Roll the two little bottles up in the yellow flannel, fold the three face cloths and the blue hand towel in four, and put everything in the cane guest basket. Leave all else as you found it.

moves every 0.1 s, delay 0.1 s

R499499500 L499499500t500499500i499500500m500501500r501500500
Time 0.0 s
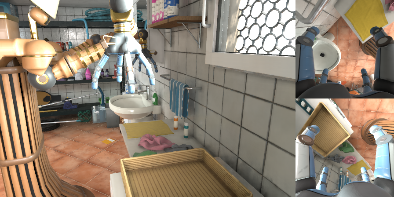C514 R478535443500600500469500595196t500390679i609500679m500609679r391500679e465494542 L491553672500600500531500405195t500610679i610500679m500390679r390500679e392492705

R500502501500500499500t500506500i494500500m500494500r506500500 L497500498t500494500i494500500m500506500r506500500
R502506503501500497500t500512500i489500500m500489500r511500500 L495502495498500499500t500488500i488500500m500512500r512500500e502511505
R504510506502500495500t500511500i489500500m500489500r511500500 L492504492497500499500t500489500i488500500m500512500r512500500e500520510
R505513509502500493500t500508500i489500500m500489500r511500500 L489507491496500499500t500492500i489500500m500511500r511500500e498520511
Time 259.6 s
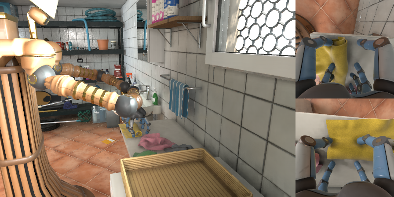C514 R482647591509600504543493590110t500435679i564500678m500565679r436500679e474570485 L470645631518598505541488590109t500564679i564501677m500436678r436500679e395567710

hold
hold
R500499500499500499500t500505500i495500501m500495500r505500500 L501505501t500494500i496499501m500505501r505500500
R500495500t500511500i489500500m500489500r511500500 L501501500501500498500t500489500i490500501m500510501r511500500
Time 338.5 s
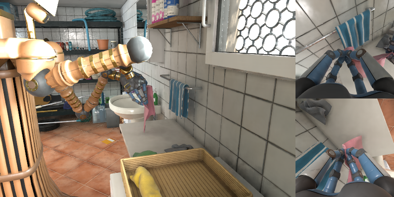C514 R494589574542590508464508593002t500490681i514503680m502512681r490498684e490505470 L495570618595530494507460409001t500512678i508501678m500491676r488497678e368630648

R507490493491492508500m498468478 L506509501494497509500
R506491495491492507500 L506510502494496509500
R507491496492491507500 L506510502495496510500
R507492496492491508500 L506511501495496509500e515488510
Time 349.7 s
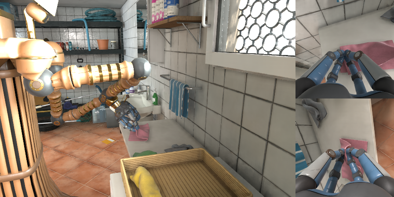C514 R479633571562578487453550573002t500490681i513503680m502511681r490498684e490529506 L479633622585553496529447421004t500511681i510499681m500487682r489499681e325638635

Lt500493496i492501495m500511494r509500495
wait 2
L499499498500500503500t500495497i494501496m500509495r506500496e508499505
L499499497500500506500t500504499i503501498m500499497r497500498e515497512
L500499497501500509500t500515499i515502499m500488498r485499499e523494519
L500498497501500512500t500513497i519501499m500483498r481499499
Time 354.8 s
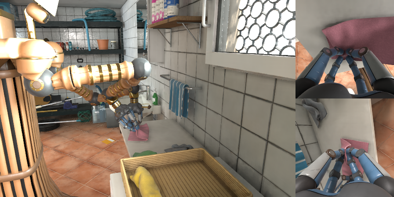C514 R479633571562578487453550573002t500490681i513503680m502511681r490498684e490529507 L475646614500600500564500424020t500518680i518500680m500479680r482500680e390607665

L500501499t500494500i492500499m500507499r508500499
Lt500494500i492500499m500508499r508500499
Lt500494499i496500498m501503498r503499498
Lt500492498
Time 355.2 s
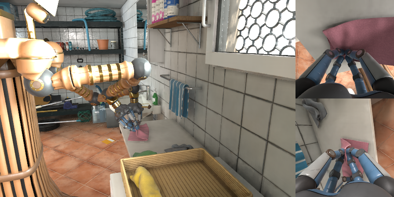C514 R479633571562577487453550573002t500490681i513503680m502511681r490498684e490529507 L475646615500600501565500424012t500513681i515500682m499482681r486500681e390607665

Lt500493497i489500495m501511495r511500495
Lt500488492i479500489m500522489r521500489
Lt500482488i470500482m500531482r529501482
Lt500481487i469499479m500531480r531501479
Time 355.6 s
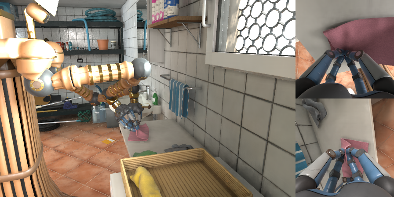C514 R479633571562578487453550573002t500490681i513503680m502511681r490498684e490529507 L475646615500600501565500424004t500509679i511501680m499485680r488499680e390607665

Lt500483489r530501480
Li471499480
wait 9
L499500499
L499499499
L500497499
L500495500
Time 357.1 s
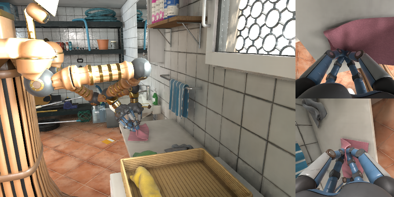C514 R479633571562578487453550573002t500490681i513503680m502511681r490498684e490529506 L475645615500600501564500424002t500508678i511501680m499487679r489499680e390606665

L500494500
L500493500m501527482
L500493499e504491505
L500494499e504487508
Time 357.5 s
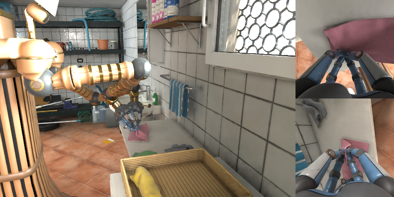C514 R479633571562578487453550573002t500490681i513503680m502511681r490498684e490529506 L476643615500600500564500424001t500508678i511500680m499488679r489499680e391604666

L500495500e504487508
Le503489507
L499498499
hold
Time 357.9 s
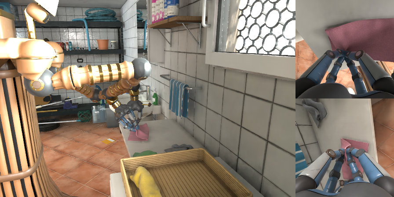C514 R479633571562578487453550573002t500490681i513503680m502511681r490498684e490529507 L476642615500600501564500424001t500508678i511500680m500488679r490499679e392601669

hold
L500499499
hold
hold
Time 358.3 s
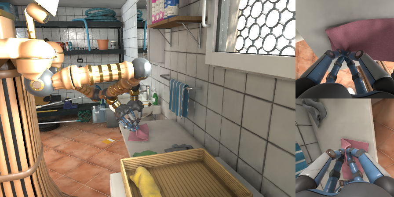C514 R479633571562578487453550573002t500490681i513503680m502511681r490498684e490529506 L476641615500600500564500424001t500508678i511500680m500488679r490499679e392600669

hold
R499500499 L499499500
R498501499500500499500 L499499500500501500500
R496503499 L500499501500502500500
R496503499500500498500 L500499502500502500500
R496504499 L500498503500502500500
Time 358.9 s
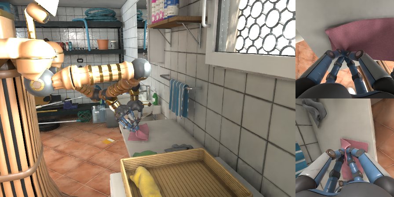C514 R478634571563577487453550573002t500490681i513503680m502511681r490498684e489530508 L476641616500600500563500422001t500508678i511500680m500488679r490499679e392600670

R495504500500500498500 L499498503500503500500
R494504500 L500499503500503500500
R495504499500500498500 L500499503500502500500
R496504499 L500498503500502500500
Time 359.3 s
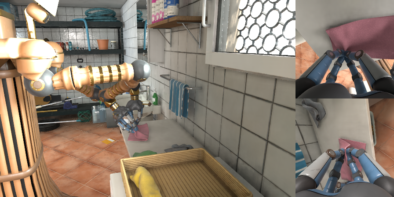C514 R476636571565575487455551573002t500490681i513503680m502511681r490498684e488533511 L476641618500600500560500420001t500508678i511500680m499488679r490499679e391599671

R496503499500500499500 L500498502501502500500
R497502499500500499500 L499499501
R498501499 L499499500500501500500
R498500499
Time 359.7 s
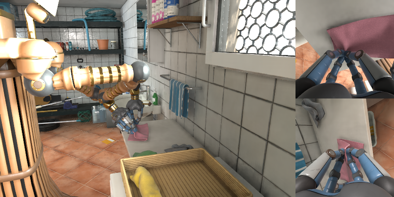C514 R475637571566574487456552573002t500490681i513503680m502511681r490498684e488534512 L476641619500600500558500419001t500508678i511500680m499488679r490499679e391599671

hold
hold
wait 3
R500499498
hold
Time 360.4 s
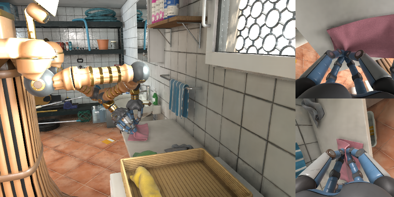C514 R475637571566574487456552573002t500490681i513503680m502511681r490498684e488534513 L476641619500600500558500418001t500508678i511500680m499488679r490499679e391599671

hold
hold
R499501499 L500500500500501500500
R497503499500500499500 L500501500
R496505500500500498500 L500502500500501500500
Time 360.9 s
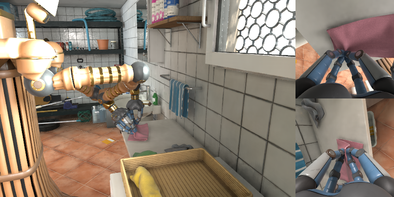C514 R475638571566574487456552573002t500490681i513503680m502511681r490498684e488534513 L476641619500600500557500418001t500508678i511500680m500488679r490499679e391599671

R495506500500500498500 L500503501501502500500
R495507500500500498500 L500503502501503500500
R494508499500500498500 L501503501500503500500e500497502
R494507499500500498500 L501503501500502500500e500497502
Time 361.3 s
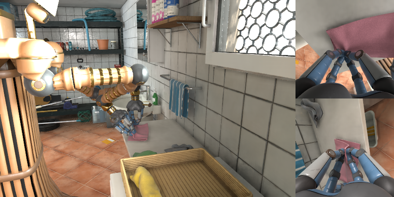C514 R472641572568572487458554573002t500490681i513503680m502511681r490498684e486538517 L477643620500600500554500416001t500508678i511500680m499488679r490499679e390598672

R495506500500500498500 L500503501500502499500
R497504500 L500503500
R498502499 L500502500500501500500
R499501498
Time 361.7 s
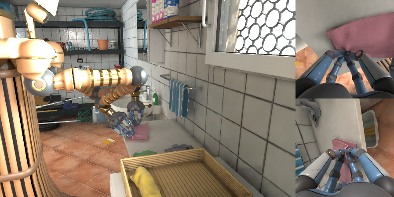C514 R471643572570570487458555573002t500490681i513503680m502511681r490498684e485540519 L477644621500600500552500414001t500508678i511499680m499488679r490499679e390598672

hold
L499500499
R499499499
Ri469497480m498469479r536502477
Rt500514490i479497486m498479485r525502484 Lt500492493i481501486m501517488r518501487
Rt500498496i497497494m498498493r503502493 Lt500508498i501501495m501499496r498501495
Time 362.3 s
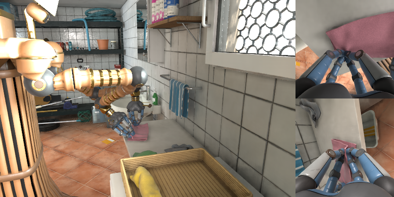C514 R471644572570571487458555573002t500490681i513503680m502512681r490498684e485540519 L477644621500600500552500414001t500508678i511499680m499488679r490499679e390598672

Rt500489497i510497498m498511497r488502495 Lt500520502i515500499m501486500r484501499
Rt500485499i512496499m498514499r481502498 Lt500519503i518500501m501483502r482500501
Rt500486501i513497501m498514501r484503497 Lt500514502m500485503r484500503
Rt500494501i506499501m499507501r492501499 Lt500504500i507500501m500494501r493500501
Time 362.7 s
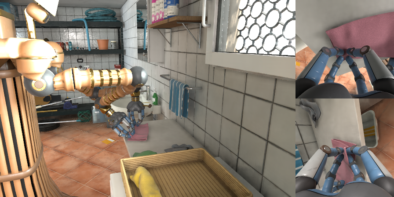C514 R471644572570571487458555573025t500477678i522500678m500522678r478500679e485540519 L477645621500600500552500414032t500527679i525500678m500475678r476500678e390598672

Rt500500501i501500501m500501501r500500499 Lt500499500i501500500
Rt500502500r502500501 Lt500499500
Lt500499500
Lr501500500
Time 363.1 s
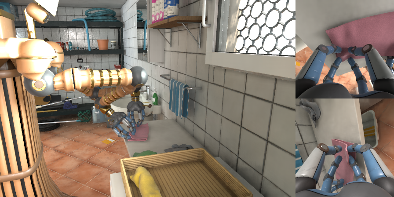C514 R471644572570571487458555573031t500475679i525500679m500525679r475500679e485540519 L477644621500600500552500414036t500528679i528500679m500472679r472500678e390598672

hold
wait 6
R495499499e498499504 L499497499
R490499500 L499494499
R485498500 L500491499e505491504
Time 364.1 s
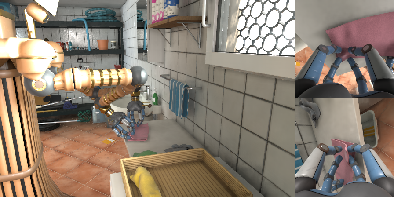C514 R470643572570570487458555573031t500475679i525500679m500525679r475500679e485540519 L477644621500600500552500414036t500528679i528500679m500472679r473500678e390598672

R484497500 L500489499e506485508
R486495499500500502500 L499486499500502500500e506479510
R490492497500500504500 L499483499500505500500e506479509
R494487496500500507500 L499480500500507500500e506475511
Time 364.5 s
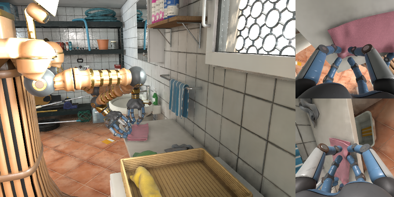C514 R463641572568573487457554573031t500475679i525500679m500525679r475500679e484540521 L477638621500600500549500413036t500528679i528500679m500472679r473500678e392590676

R495484496501500508500 L499480500500508500500e506470513
R497482497501500508500 L499481501500507500500e505474510
R498483498500500506500 L498483501500506501500e504477508
R499486498500500504500 L498487501499505500500e503478507
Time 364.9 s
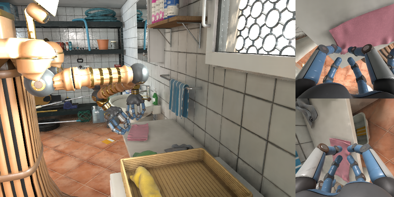C514 R462635571559580487451548573031t500475679i525500679m500525679r475500679e487535514 L477630622500600501539501408036t500528679i528500679m500472679r473500678e394578681

R500490498500500503500 L499491500499503500500e502482506
L499495500500501500500e502490503
hold
R499499499
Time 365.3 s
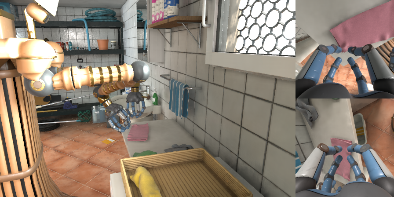C514 R462632571557581487450547573031t500475679i525500679m500525679r475500679e488533512 L476628622500600500536500407036t500528679i528500679m500472679r473500678e394573683

R499499499
R499499499500500501500t500497500i503500500m500503500r497500500
R502500499500500503500t500491500i508500500m500508500r491500500
R506499499501500505500t500490500i510500500m500510500r489500500
R510500499501500508500m500508500
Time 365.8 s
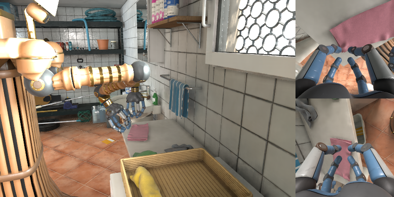C514 R463632571553584487448544573044t500467679i531500679m500531679r468500679e489533509 L476628622500600500536500407036t500528679i528500679m500472679r473500678e394573683

R513500500501500511500
R516502500501500514500t500499500
R518503500501500515500e508504466
R519504500501500515500e507506467
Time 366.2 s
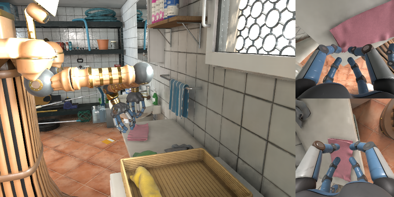C514 R469634571536593488440533573052t500465679i535500679m500535679r464500679e493534495 L477628622500600500536500407036t500528679i528500679m500472679r473500678e394573683

R519504500501500515500e506510468
R520506499502500516500e504512472
R520508500502500515500
R519509499502500513500
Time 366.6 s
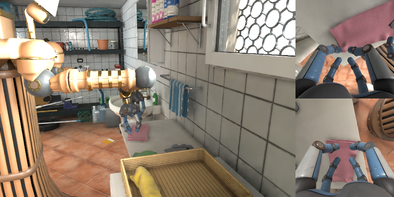C514 R476636572516598489435519573052t500464679i535500679m500536679r464500679e495537486 L477628622500600500536500407036t500528679i528500679m500472679r473500678e394573683

R515510499501500511500
R512506499501500508500
R508505499501500505500 L499498499
hold
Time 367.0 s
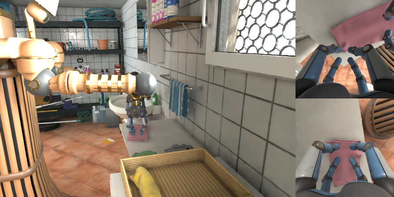C514 R483640572500600490433507574052t500464679i535500679m500536679r464500679e495544479 L477628622500600500536500407036t500528679i528500679m500472679r473500678e393572683

hold
R499499499500500500500
hold
hold
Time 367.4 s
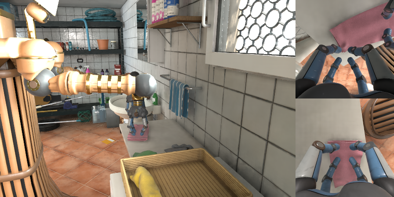C514 R483640572499600490432507573052t500464679i535500679m500536679r464500679e495544479 L476628622500600500536500407036t500528679i528500679m500472679r473500678e394572683

R499501498501500500500
R498502498502500500500
R499504497504500499500
R499506497505501499500
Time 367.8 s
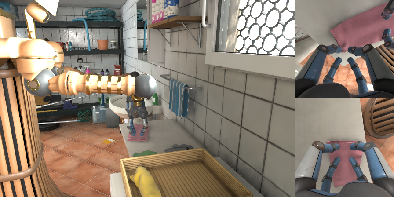C514 R482641572500600492432505574052t500464679i535500679m500536679r464500679e495545477 L476628622500600500536500407036t500528679i528500679m500472679r473500678e394572683

R499507497505501500500
R499507498505500500500
R499506498
R500505499
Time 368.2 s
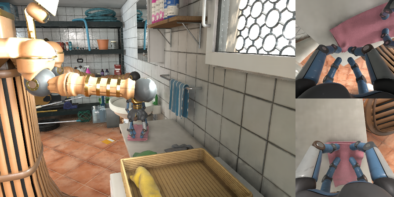C514 R482645572500600499433500574052t500464679i535500679m500536679r464500679e495549472 L476628622500600500536500407036t500528679i528500679m500472679r473500678e394572683

R499504499501500500500
R499503499
hold
hold
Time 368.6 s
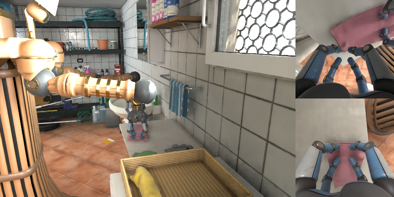C514 R482646572500600500433500574052t500465679i535500679m500535679r464500679e495550471 L476628622500600500536500407036t500528679i528500679m500472679r473500678e394572683

Rt500502500i497500500m500498500r503500500
R500501499t500505500i495500500m500496500r505500500
R500502499m500496500
R499503499t500505500i495500500m500495500r505500500
R499503499t500504500i495500500m500495500r505500500
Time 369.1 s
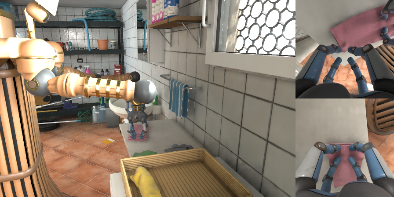C514 R483647572500600500433500574044t500469679i531500679m500532679r468500679e495550471 L476628622500600500536500407036t500528679i528500679m500472679r473500678e394572683

Rt500504500i495500500m500495500r505500500
Rt500505500i495500500m500495500r505500500
Rt500505500i495500500m500494500r505500500
Rt500505500i495500500m500494500r506500500
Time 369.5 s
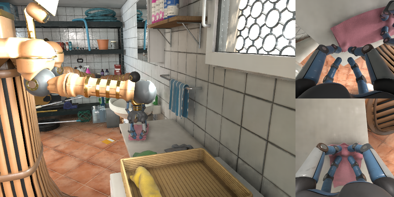C514 R482647572500600500433500574033t500475679i525500679m500527679r473500679e495550471 L476628622500600500536500407036t500528679i528500679m500472679r473500678e394572683

Rt500505500i494500500m500494500r506500500
Rt500505500i494500499m500493499r507500499
Rt500505500i493500499m500493499r507500499
Rt500505500i496500499m500493499r507500499
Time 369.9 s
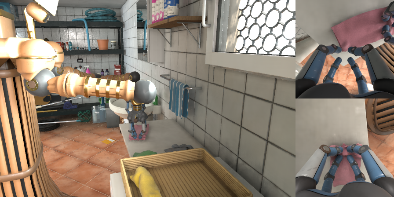C514 R482647572500600500433500574022t500480679i522500680m500522680r478500680e495550471 L476628622500600500536500407036t500528679i528500679m500472679r473500678e394572683

Rt500506500i498500499m500493499r502500499
Rt500506500m499494500
Rt500501499m499494500
Rm499493499
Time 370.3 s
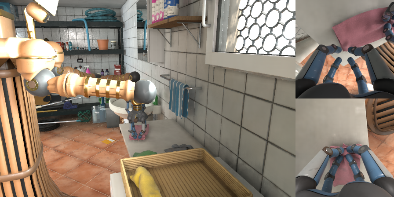C514 R482646572500600500433500574013t500484680i522500680m500516680r478500680e495550471 L476628622500600500536500407036t500528679i528500679m500472679r473500678e394572683

Rt500507496i492500496m500492495r508500496
R500503498t500517492i480501489m500482488r520501489
Rt500524487i470501481m500472480r530501481
Rt500523486i469501480m500470479r531500480
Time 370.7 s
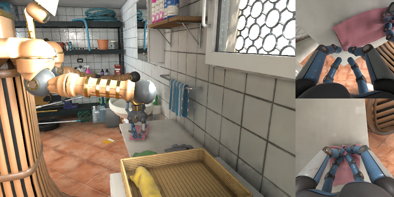C514 R483647572500600500433500574006t500488678i518500678m500514678r482501678e495550471 L476628622500600500536500407036t500528679i528500679m500472679r473500678e394572683

hold
R499502499m500470479
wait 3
R499503499
hold
hold
R500502499
hold
hold
R499499499
R499496499
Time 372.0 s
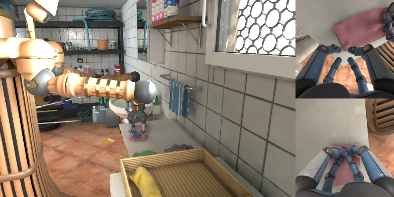C514 R482646572500600500433500574006t500488678i518500678m500513678r482501678e495550471 L476628622500600500536500407036t500528679i528500679m500472679r473500678e394572683

R499492499
R499487499
R499484500
R499483500
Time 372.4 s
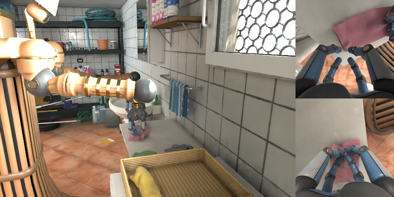C514 R482642572500600500433500574006t500488678i518500678m500513678r482501677e495548471 L476628622500600500536500407036t500528679i528500679m500472679r473500678e394572683

R499483501
R499483501
R500483502e501488503
R500483502e500489504
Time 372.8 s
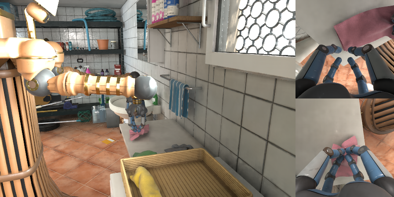C514 R482634573500600500433500574006t500488678i518500678m500513678r482501677e495543471 L476628622500600500536500407036t500528679i528500679m500472679r473500678e394573683

R499485502
R500488502
R499493501
R500493501
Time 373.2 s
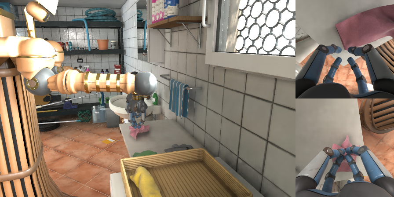C514 R482629574500600500433500574006t500488678i518500678m500513678r482501677e495541472 L476628622500600500536500407036t500528679i528500679m500472679r473500678e393572683

hold
hold
hold
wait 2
R500500499500500503500
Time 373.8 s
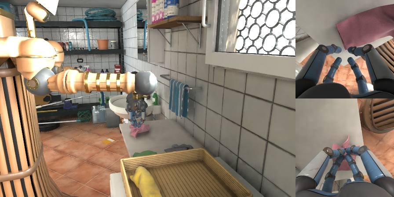C514 R482628574500600500433500574006t500488678i518500678m500513678r482501677e495540472 L476628622500600500536500407036t500528679i528500679m500472679r473500678e393572683

R500501499500500506500
R501503498501500509500
R502504498501500511500
R502505498501500514500
